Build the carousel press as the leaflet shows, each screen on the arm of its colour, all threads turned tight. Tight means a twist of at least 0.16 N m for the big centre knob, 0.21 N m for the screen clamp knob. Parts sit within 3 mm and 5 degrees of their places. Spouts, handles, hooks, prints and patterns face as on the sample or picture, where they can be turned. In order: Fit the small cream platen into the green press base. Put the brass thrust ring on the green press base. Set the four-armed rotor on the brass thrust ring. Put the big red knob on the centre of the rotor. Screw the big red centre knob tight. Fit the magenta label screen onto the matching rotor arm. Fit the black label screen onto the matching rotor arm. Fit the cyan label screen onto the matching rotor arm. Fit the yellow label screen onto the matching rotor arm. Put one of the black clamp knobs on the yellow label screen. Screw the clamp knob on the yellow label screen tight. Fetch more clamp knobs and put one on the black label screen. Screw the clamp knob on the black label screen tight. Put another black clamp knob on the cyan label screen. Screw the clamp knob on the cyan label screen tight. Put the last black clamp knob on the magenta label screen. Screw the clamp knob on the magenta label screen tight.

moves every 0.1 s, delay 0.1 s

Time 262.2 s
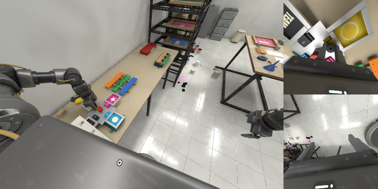C552 R645636297524594524452533419110e652546229 L406661343500600500499500600027e362563313 E520552

L500500499500556500500e501496502
L500500499500557500500
L500500500500556500500
L500500500500555500500
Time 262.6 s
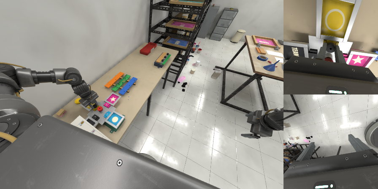C552 R645636297524594524452533419110e652546229 L406661343500600500571500571027e362562314 E520552

L500500500500555500500
L500500500500557501500
L500500500500557501500
L500500499500556500500
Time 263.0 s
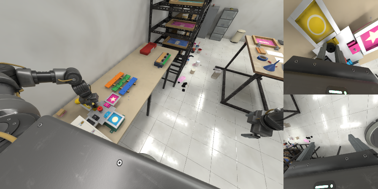C552 R645636297524594524452533419110e652546229 L406661343500600500600500500027e362562314 E520552

L500500499500556500500e501498501
L500500499500556500500
L500500500500556500500
L500500500500556500500
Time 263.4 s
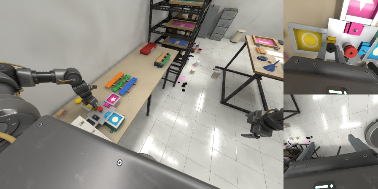C552 R645636297524594524452533419110e652546229 L406662343500600500578500437027e362562314 E520552

L500500500501556500500
L500500500501557500500e500495501
L500500500500554500500
L500500500501546500500
